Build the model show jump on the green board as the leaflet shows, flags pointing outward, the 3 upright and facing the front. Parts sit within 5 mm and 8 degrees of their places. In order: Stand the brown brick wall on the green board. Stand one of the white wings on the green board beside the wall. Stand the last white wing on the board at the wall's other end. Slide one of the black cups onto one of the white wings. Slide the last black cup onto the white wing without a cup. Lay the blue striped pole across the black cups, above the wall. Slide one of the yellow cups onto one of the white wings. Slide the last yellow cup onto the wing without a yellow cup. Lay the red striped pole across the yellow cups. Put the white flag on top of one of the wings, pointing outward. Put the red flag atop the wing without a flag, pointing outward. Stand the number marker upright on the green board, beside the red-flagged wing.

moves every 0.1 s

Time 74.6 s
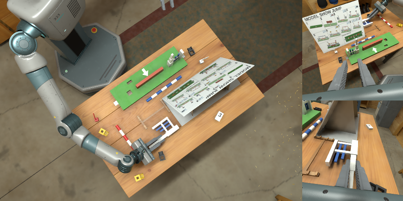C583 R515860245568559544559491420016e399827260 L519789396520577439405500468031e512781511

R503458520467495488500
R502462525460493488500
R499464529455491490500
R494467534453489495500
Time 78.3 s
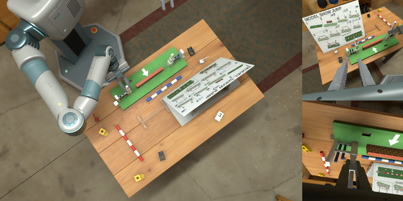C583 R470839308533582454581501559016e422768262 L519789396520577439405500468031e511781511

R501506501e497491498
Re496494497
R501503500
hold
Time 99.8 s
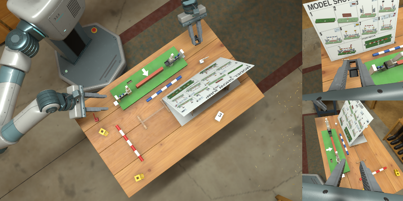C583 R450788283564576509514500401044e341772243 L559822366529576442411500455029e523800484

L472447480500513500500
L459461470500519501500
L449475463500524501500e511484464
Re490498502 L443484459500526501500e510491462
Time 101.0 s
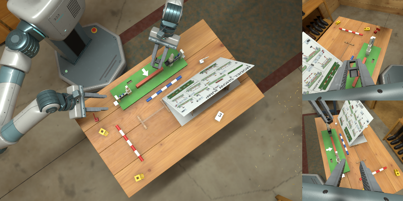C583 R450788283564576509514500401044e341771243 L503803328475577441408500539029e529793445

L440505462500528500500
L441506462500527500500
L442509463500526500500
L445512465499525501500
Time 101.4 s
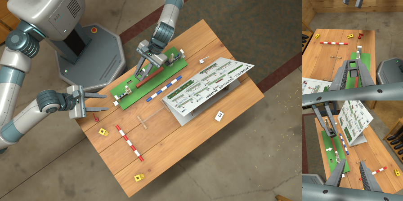C583 R450788283564576509514500401044e341771243 L485804316460577451423500563029e526794425

L453517471500522501500
L465522478500517501500
L477523486500511500500
L488520492499506500500
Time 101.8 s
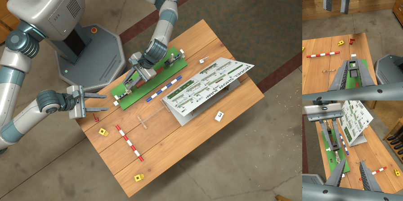C583 R450788283564576509514500401044e341771243 L471811308449577461439499579029e521797410

L495514496
hold
hold
hold
hold
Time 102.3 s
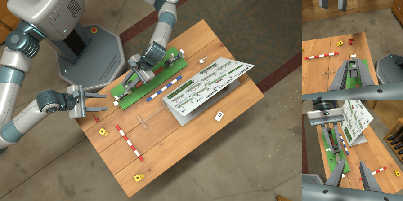C583 R450788283564576509514500401044e341771243 L469814306448577462441500580029e520799409

L501504501
L500507502500501500500
L500512502
L501516502
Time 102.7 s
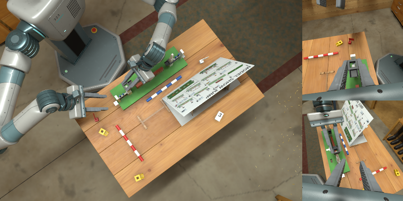C583 R450788283564576509514500401044e341771243 L469816307448577462441500581029e520800409

L501522501
L501526501
L501528500
L502527500
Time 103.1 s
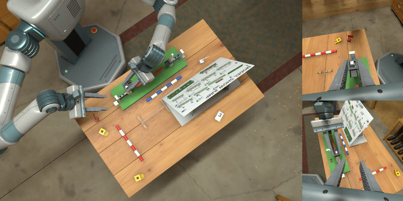C583 R450788283564576509514500401044e341771243 L469824307448577462441500581029e519805411

L502523500
L502518501
hold
hold
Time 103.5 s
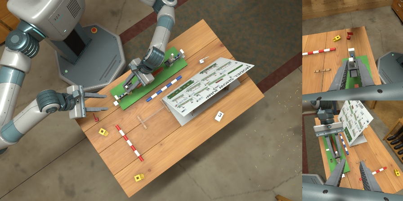C583 R450788283564576509514500401044e341771243 L469830307448577462441500581029e519809412

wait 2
L502503500
L502505500501499500500
L502507500
L501508500
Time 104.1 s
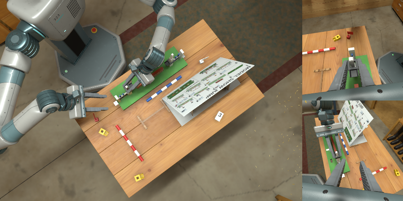C583 R450788283564576509514500401044e341771243 L469831307448577462441500580029e519809412

L501508500
L501508500
L502508500
L502508500
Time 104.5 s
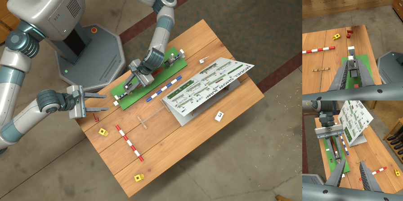C583 R450788283564576509514500401044e341771243 L469833307449577462441500580029e518810412

L502509500
L501509501
L501509501
L501508501
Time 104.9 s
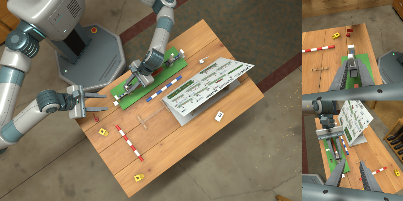C583 R450788283564576509514500401044e341771243 L469836307449577462441500580029e518812413

L502508500
L502508500
L502508500
L501508501
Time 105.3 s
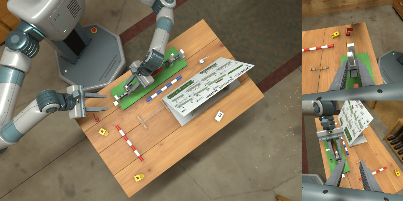C583 R450788283564576509514500401044e341771243 L469838307448577462441500580029e518813413

L501509501
L501509501
L502509500
L502508500
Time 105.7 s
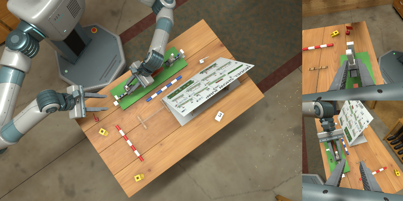C583 R450788283564576509514500401044e341771243 L469841307449577462441500580029e517815414

L502508500
L501508500
L501508501
L501508501
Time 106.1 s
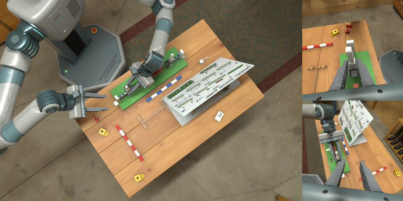C583 R450788283564576509514500401044e341771243 L469843307449577462441500580029e517816414

L501508501
L501509500
L502508500
hold
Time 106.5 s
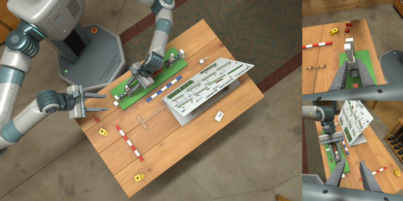C583 R450788283564576509514500401044e341771243 L469846307449577462441500580029e517817414

hold
R502501501500500501486 L501502501500500500515
hold
L501502500
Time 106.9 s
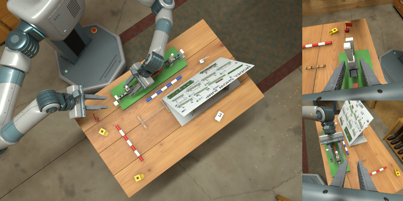C583 R450788283563577509514500401030e342771243 L469846307448577462441500580044e516818414

hold
hold
R505502502500499500500 L503497502
R511505504500498500500 L506492504
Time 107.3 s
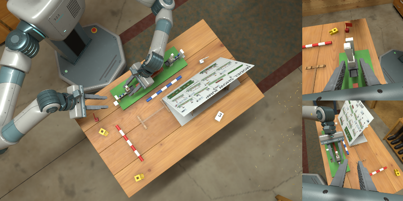C583 R451788284563577509515500401030e342771243 L469845307449577462441500580044e517818414

R522512509500496501500 L511482509500499500500
R533518514500493501500 L517472515500497500500
R544524519500491502500 L522464524500493500500
R551529522500489502500e541510496 L526461533500489501500
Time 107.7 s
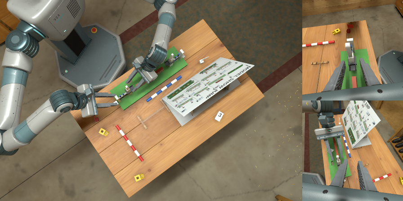C583 R461794288561578514523500403030e352773242 L474836313451577460437500577044e520813419

R555533524500488502500e546511498 L527461541500485501500
R555535524499488502500 L528462545500482501500
R554537524499489502500 L528465548500480500500
R553539523499489502500 L528467549500479501500
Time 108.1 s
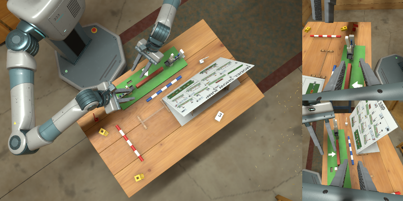C583 R479806296556580522536500407030e371776242 L483823328460577450422500562044e526807436

R552541523500489501500 L528468550500479501500
R551542522499489501500 L529469550500479501500
R550543521499490501500 L529470550500479500500
R549545520499490501500 L529471551500479500500
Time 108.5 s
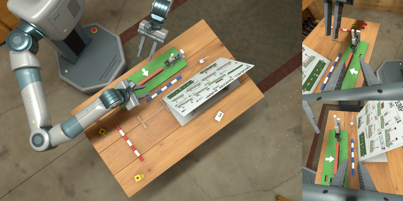C583 R496820304551581529548500412030e389783245 L492812345474577441409500540044e528800457

R547548520499490501500e538522514 L530472553500479500500
R544550519499491501500 L530473553500478501500
R537553515499492501500 L531475554501478501500
R528555512499494501500 L531476555501477501500
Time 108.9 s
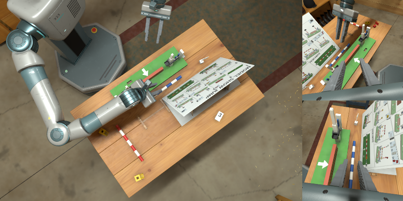C583 R510836310547582533557501418030e404791251 L502802363490576436401500516044e526793477

R518552507 L532477555500477500500
R511545504 L531478555500477500500
R506534502 L531480555500478500500
R504524501 L530481553500479500500
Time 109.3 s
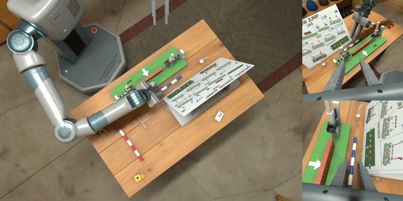C583 R513851311546582534559501419030e407800254 L512794381507576436401500489044e520787496

R502514500500500500500 L527485547500481500500
L522488539501484500500
L516492529501489501500
L512495520501492501500
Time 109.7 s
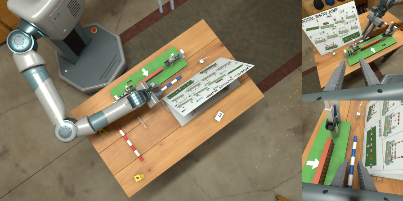C583 R513853311546582534559501419030e407802255 L518790394518576438404500471044e513783509

hold
L505500505500498500500
hold
hold
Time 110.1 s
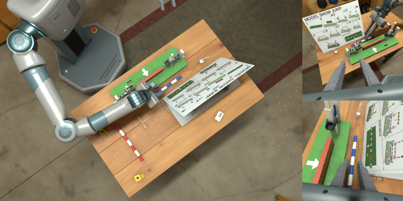C583 R514853311546582534559501419030e407802255 L520789396520577439405500469044e512782511

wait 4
R501502500 L502503500
hold
hold
L501502501
hold
hold
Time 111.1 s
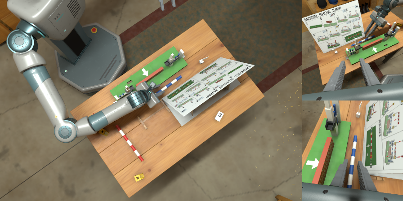C583 R513853311546582534559501419030e407802255 L520789396520577439405500469044e511782511

R504507502
R507513504500500499500
R510522506
R512526508
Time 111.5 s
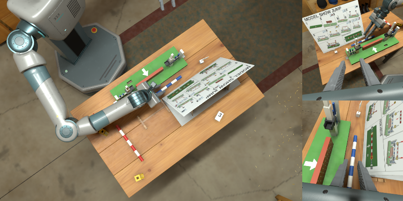C583 R515856312546582534559500419030e408804256 L520789396520577439405500469044e511782511

R513529508
R513528508499499500500
R510524506
R508518505
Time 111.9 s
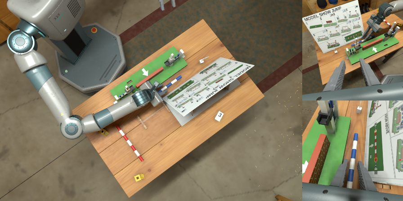C583 R519865315546582534560500420030e411808259 L520789396520577439405500469044e511782511

R505510503
hold
hold
hold
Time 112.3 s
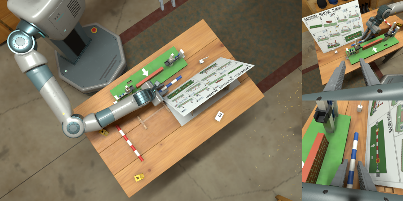C583 R520867315546582534560500420030e412810260 L520789396520577439405500469044e511782511

R501501500500500500470
hold
hold
hold
R502498501
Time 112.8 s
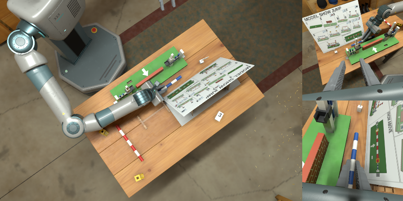C583 R519867315546582534560500420015e412810260 L520789396520577439405500469044e511782511

R501493501
R501481501
R501467500e497479492
R501452500
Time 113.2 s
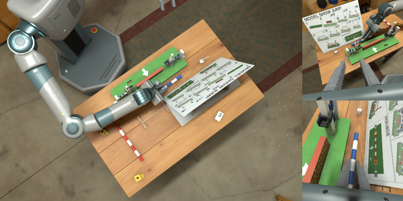C583 R519862316546582534560500420015e412807259 L520789396520577439405500469044e511782511

R499441502500500500500
R493437508499500499500
R484439515497500497500
R474448524494500495500
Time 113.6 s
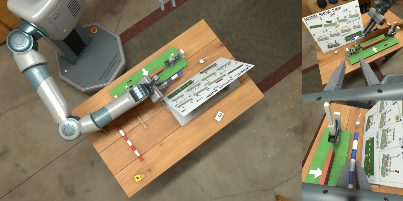C583 R517841317548582533560498420015e412796256 L520789396520577439405500469044e511782511

R464461532491500493500
R457478536490501492500
R455495537489501492500
R464509528490500493500e492500496
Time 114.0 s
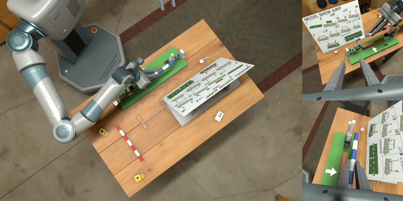C583 R505831327555580524558485420015e409790254 L520789396520576439405500469044e511782511

R480521512492500496500
R495525498495500498500
R503521492
R505514493499500500500
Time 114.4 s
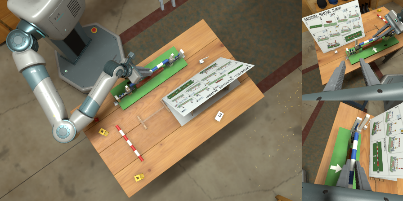C583 R498837331559579517557475422015e408793254 L520789396520577439405500469044e511782511

R504507496
hold
hold
hold
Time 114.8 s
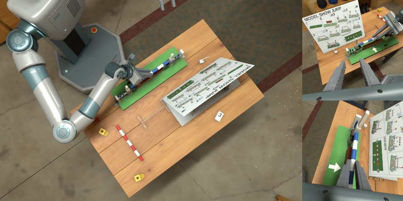C583 R499839329559579517557474422015e408794254 L520789396520577439405500469044e511782511

hold
R501502500
R501504500
R501507500499499500500
R502508500
R502509500
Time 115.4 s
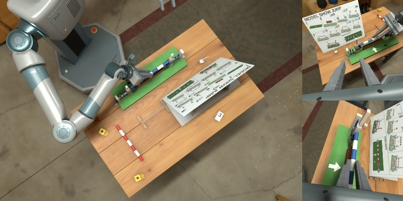C583 R499840329559579517557474422015e408794254 L520789396520577439405500469044e511782511

R502509501
R501509501
R501509501
R501508500
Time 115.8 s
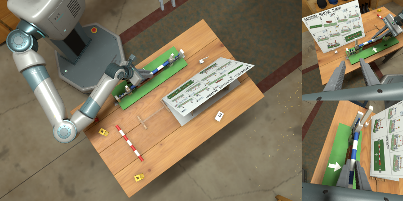C583 R499843329559579517557474423015e408796254 L520789396520577439405500469044e511782511

R501508500
R501507500
hold
hold
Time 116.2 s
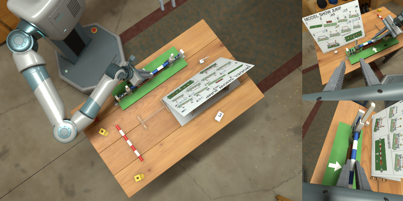C583 R499845329559579517557473423015e407798254 L520789396520577439405500469044e511782511

hold
hold
R502502501500500500539
hold
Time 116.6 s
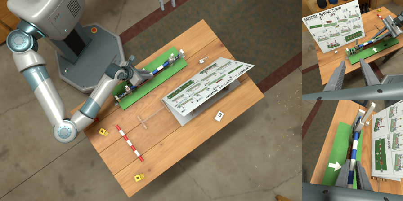C583 R499845329559579516557473423034e407798254 L520789396520577439405500469044e511782511

hold
hold
R501501500
R499497499
R497492499
